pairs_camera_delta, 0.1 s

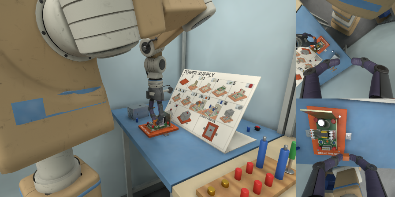R 33 94 670, 2 97 26, 47 22 -86, 13, tips 0 -14 145, 0 16 146. L -224 -209 664, 2 96 27, -98 -3 18, 25, tips 0 21 130, 0 -20 130. Base. Camera 350, -3 -96 -27

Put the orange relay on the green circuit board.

R: position x=-4 y=-14 z=+49 rotation rx=+0.6 ry=+1.0 rz=-0.2 grip=-13 thumb thumb_x=+0 thumb_y=+7 thumb_z=-3 index index_x=+0 index_y=-11 index_z=-5 | L: position x=+0 y=+0 z=+0 grip=-1 thumb thumb_x=+0 thumb_y=+1 thumb_z=+0 index index_x=+0 index_y=+0 index_z=+0 | base forward=+0 left=+0 turn_left=+0.0
